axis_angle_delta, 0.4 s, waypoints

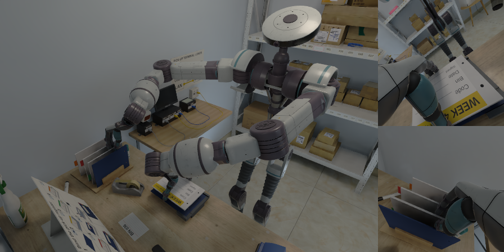R 700 -531 165, 22 2 -97, 11 -99 0, 11, tips 21 42 153, 34 74 155, 9 73 155. L 613 -143 75, -2 -7 -100, 100 3 -2, 119, tips 22 25 145, 30 -139 149, 6 -138 150. Base. Camera 1176 430 916, -63 -57 -52, -67 74 1

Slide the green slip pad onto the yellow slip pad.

right position: 0.0 0.0 -0.8; rotation: 0.93 0.06 0.37 0.1; gripper: 0.1; thumb: 0.0 0.6 0.0; index: 0.0 -0.6 0.0; middle: 0.0 -0.1 0.0
left position: -0.3 -0.1 -0.9; rotation: 0.98 0.15 0.12 0.1; thumb: -0.1 -1.1 0.3; index: 0.0 1.4 0.5; middle: 0.0 0.7 0.1
base: 0.0 0.0 0.0
